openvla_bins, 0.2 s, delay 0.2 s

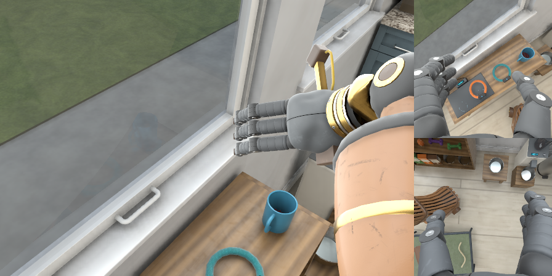R 946 75 762, -44 49 75, 48 -57 66, 126, tips 0 -75 145, 23 74 147, 0 74 147, -23 74 147. L 99 -1 555, -41 18 90, 91 7 40, 95, tips 0 60 146, 23 -53 147, 0 -53 147, -23 -53 147. Camera 1716, 8 -75 -66

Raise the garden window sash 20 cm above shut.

128 128 128 128 128 128 255 128 128 128 128 128 128 128 128 128 128 128 128 116 136 149 118 123 140 136 128 124 127 128 133 128 128 133 128 128 133 128
